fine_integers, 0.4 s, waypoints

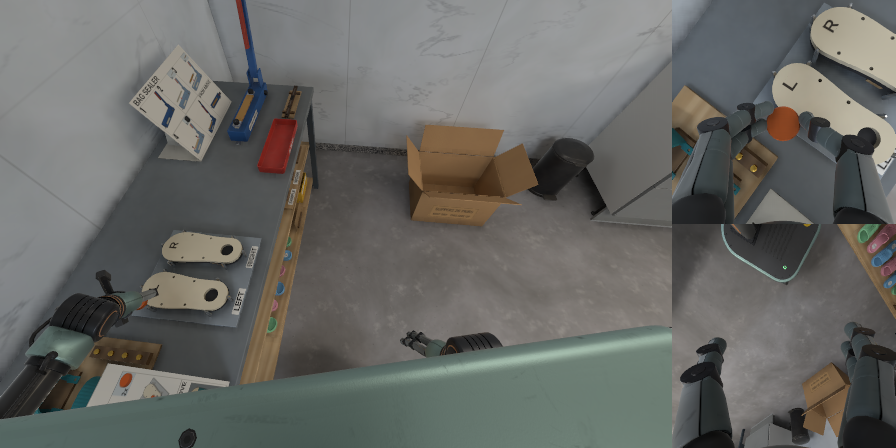R 164 -237 927, 6 0 -100, 85 53 5, 126, tips 0 -75 146, 12 74 147, -12 74 147. L 403 472 949, 45 25 -86, 33 -94 -11, 31, tips 0 25 145, 12 -19 145, -12 -26 147. Base. Camera 119 -7 1649, 54 -7 -84, -13 -99 0
16411,-23700,92687,14950,27003,459,12610,0,-7491,14557,1151,7366,14673,-1152,7366,14673,40304,47152,94893,-28234,-4398,-7390,3065,0,2514,14547,1152,-1911,14528,-1151,-2612,14708,0,0,0

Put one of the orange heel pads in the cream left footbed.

16456,-23781,92638,14956,27012,478,12610,0,-7487,14559,1151,7360,14675,-1151,7361,14675,42738,35379,91646,-27829,-5621,-7189,1511,0,2065,14428,1151,-1933,14532,-1151,-1916,14569,-6,10,-1
